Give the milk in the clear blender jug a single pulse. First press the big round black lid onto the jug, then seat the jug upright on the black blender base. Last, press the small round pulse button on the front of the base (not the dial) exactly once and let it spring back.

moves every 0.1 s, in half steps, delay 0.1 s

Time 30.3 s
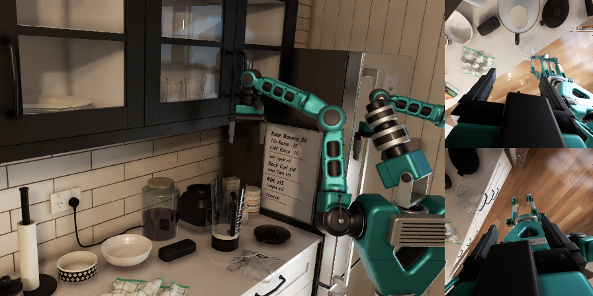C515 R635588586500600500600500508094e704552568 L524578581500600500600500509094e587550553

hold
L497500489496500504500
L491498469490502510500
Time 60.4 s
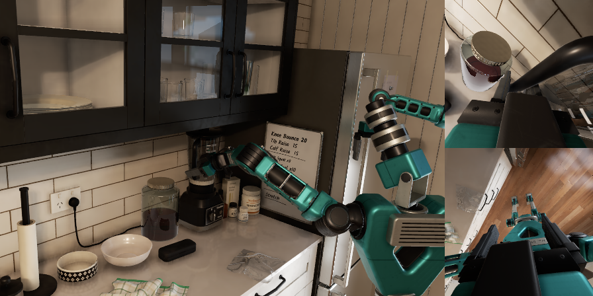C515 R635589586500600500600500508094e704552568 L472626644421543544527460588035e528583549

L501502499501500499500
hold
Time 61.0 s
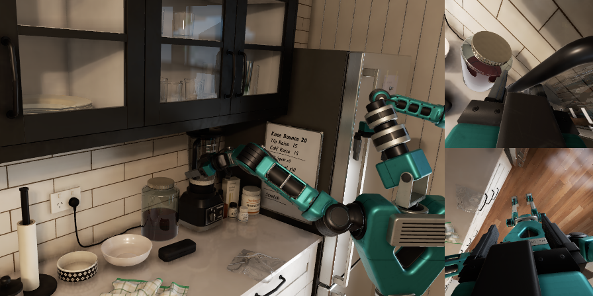C515 R635589586500600500600500508094e704552568 L472626644421543544527461588048e528583550

L527490484
L538486478
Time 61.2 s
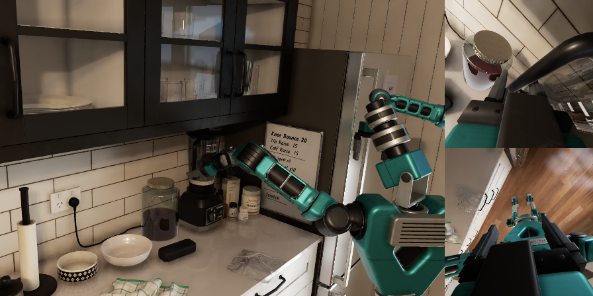C515 R635589586500600500600500508094e704552568 L475626643421543544527460588048e528583549

L545486476
L545488476
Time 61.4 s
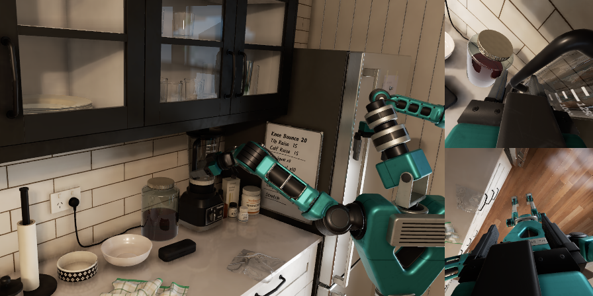C515 R635588586500600500600500508094e704552568 L479624640421543544527460588048e528581546

L545504482496504501500
L547530492490510502500
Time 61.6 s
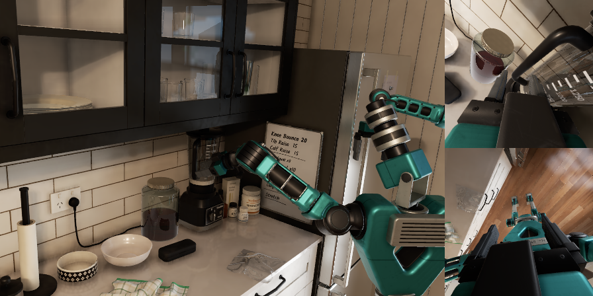C515 R635588586500600500600500508094e704552568 L485623637421543544528461588048e528580543

L550556503486518503500
L550576512483524503500
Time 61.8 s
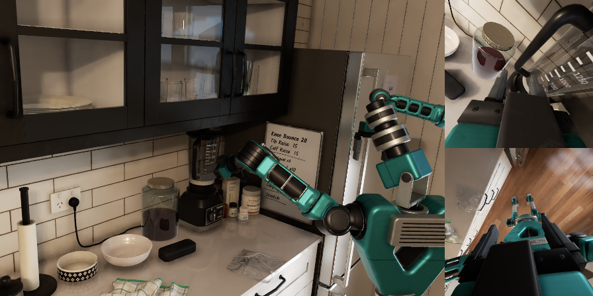C515 R635588586500600500600500508094e704552568 L490627637423544546533465588048e527580542

L550588515482526502500e502510524
L553590515480526503500
